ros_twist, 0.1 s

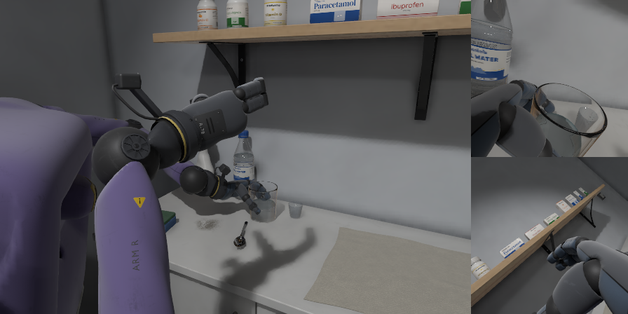R 485 -78 1176, 35 94 6, 91 -35 20, 83, tips 17 -11 104, 26 92 107, 7 92 107. L 648 231 842, 68 -47 -56, -57 -82 0, 69, tips 16 8 105, 26 -77 107, 7 -77 107. Camera 364 -581 1237, 24 93 -29, 97 -26 -2

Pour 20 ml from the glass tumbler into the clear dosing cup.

right_twist: {linear: {x: 0.000, y: 0.000, z: 0.000}, angular: {x: 0.00, y: 0.00, z: 0.00}}
right_gripper: {position: 0.083}
right_thumb: {thumb_x: 0.000, thumb_y: 0.000, thumb_z: 0.000}
right_index: {index_x: 0.000, index_y: 0.000, index_z: 0.000}
right_middle: {middle_x: 0.000, middle_y: 0.000, middle_z: 0.000}
left_twist: {linear: {x: 0.006, y: 0.000, z: 0.029}, angular: {x: 0.00, y: 0.00, z: 0.00}}
left_gripper: {position: 0.054}
left_thumb: {thumb_x: 0.000, thumb_y: 0.000, thumb_z: 0.000}
left_index: {index_x: 0.000, index_y: 0.000, index_z: 0.000}
left_middle: {middle_x: 0.000, middle_y: 0.000, middle_z: 0.000}
